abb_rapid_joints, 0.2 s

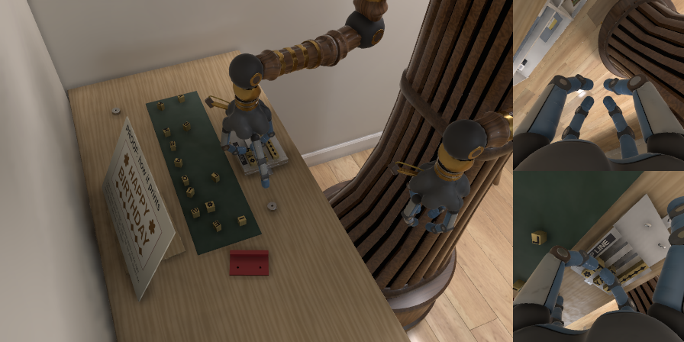R joints -20 -6 8 109 1 -103 -163, 478 -156 857, 0 0 -100, -100 6 0, 11, tips 0 -14 164, 137 0 163, 0 16 164, -133 0 165. L joints -5 -50 1 137 1 -87 94, 177 240 874, 0 0 -100, -1 -100 0, 34, tips 0 27 179, 27 0 179, 0 -27 178, -27 0 179. Torso joints 558. Base. Camera 826 638 1844, -27 -57 -78, -91 42 0
T_ROB_R: MoveAbsJ [-20.5,-5.9,7.7,109.0,0.9,-103.3,-163.4], vmax, fine, tool0;
T_ROB_R: g_MoveTo 10.6;
T_ROB_R: Set_thumb [0.0,-14.2,163.9];
T_ROB_R: Set_index [137.2,0.3,163.1];
T_ROB_R: Set_middle [0.3,16.0,163.9];
T_ROB_R: Set_ring [-133.1,0.0,165.4];
T_ROB_L: MoveAbsJ [-5.0,-49.9,1.3,137.5,1.1,-87.4,93.6], vmax, fine, tool0;
T_ROB_L: g_MoveTo 33.9;
T_ROB_L: Set_thumb [0.0,26.9,178.8];
T_ROB_L: Set_index [26.5,0.0,178.6];
T_ROB_L: Set_middle [0.0,-26.6,178.5];
T_ROB_L: Set_ring [-27.1,0.1,179.3];
Set_torso [557.8];
Set_base [0.0,0.0,0.0];

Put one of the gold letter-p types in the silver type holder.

T_ROB_R: MoveAbsJ [-20.5,-6.0,7.7,108.4,0.9,-102.5,-163.3], vmax, fine, tool0;
T_ROB_R: g_MoveTo 0.0;
T_ROB_R: Set_thumb [0.0,-2.7,154.2];
T_ROB_R: Set_index [137.6,0.3,162.9];
T_ROB_R: Set_middle [0.3,-2.6,149.4];
T_ROB_R: Set_ring [-133.2,0.0,165.3];
T_ROB_L: g_MoveTo 34.5;
T_ROB_L: Set_thumb [0.0,27.1,178.6];
T_ROB_L: Set_index [26.7,0.0,178.6];
T_ROB_L: Set_middle [0.0,-27.3,178.8];
T_ROB_L: Set_ring [-27.4,0.0,178.8];
Set_base [0.1,0.1,0.0];
